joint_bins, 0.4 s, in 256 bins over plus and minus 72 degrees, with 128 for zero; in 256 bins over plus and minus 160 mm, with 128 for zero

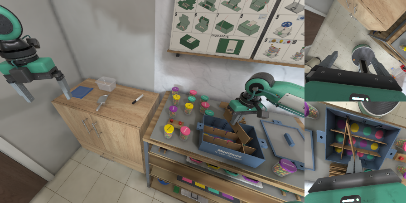R joints 77 82 -73 118 -91 94 40, 460 -449 138, 0 -1 -100, 8 100 -1, 2. L joints 129 55 -106 110 116 -98 53, 501 284 333, 0 0 -100, 0 -100 0, 110. Torso joints 623. Base. Camera 139 -12 575, 76 -10 -64, -14 -99 0

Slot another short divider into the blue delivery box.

126 129 128 133 128 126 145 0 128 128 128 128 128 128 128 255 128 128 128 128
